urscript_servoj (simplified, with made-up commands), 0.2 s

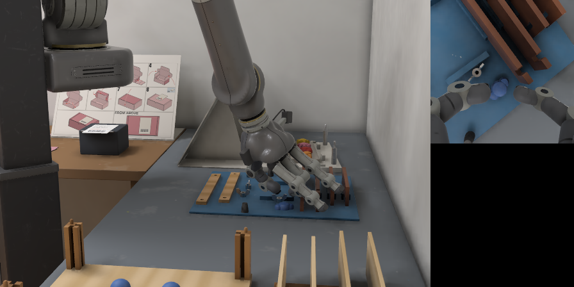R joints 89 55 30 126 -6 -8 19, 379 -341 42, 44 -2 -90, 14 -99 9, 28, tips 0 -27 158, 30 123 158, 0 25 160, -30 125 157. Torso joints 865. Base. Camera -451 -1319 453, 54 81 -23, 83 -55 -1
servoj([1.5446, 0.9523, 0.5171, 2.2071, -0.1126, -0.1353, 0.3310])
rq_move(208)
set_thumb([0.000, -0.027, 0.158])
set_index([0.030, 0.123, 0.158])
set_middle([0.000, 0.025, 0.160])
set_ring([-0.030, 0.125, 0.157])
set_torso([0.865])
set_base([0.000, 0.000, 0.0000])

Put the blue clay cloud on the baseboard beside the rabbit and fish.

servoj([1.5423, 0.9861, 0.5065, 2.1888, -0.1265, -0.1423, 0.3191])
set_thumb([0.000, -0.026, 0.158])
set_index([0.030, 0.125, 0.157])
set_middle([0.000, 0.025, 0.159])
set_ring([-0.030, 0.125, 0.158])
set_base([0.000, 0.000, -0.0003])
